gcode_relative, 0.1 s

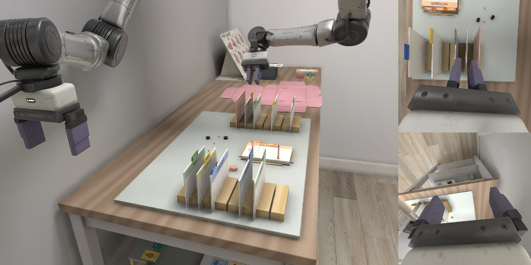R 580 -222 1005, 0 0 -100, 0 -100 0, 94. L -163 -10 940, 64 0 -76, -11 -99 -9, 18. Base. Camera 949 199 1224, -85 -34 -40, -34 94 -6

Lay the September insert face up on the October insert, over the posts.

T2 G91 G1 X-2.0 Y-2.5 Z-3.0 A-1.3 B1.6 C2.2 S17.6
